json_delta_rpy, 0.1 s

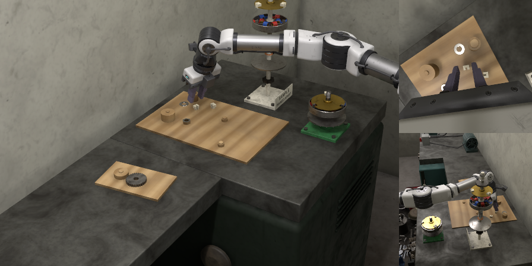R 984 -146 914, 29 -17 -94, -51 -86 0, 29. Base. Camera 306 1463 1856, 33 -79 -52, -93 -37 -3

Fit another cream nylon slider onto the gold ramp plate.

{"arm": {"position": {"x": 1.0, "y": -0.2, "z": -5.9}, "rotation": {"roll": 0.0, "pitch": 0.0, "yaw": -0.5}}}
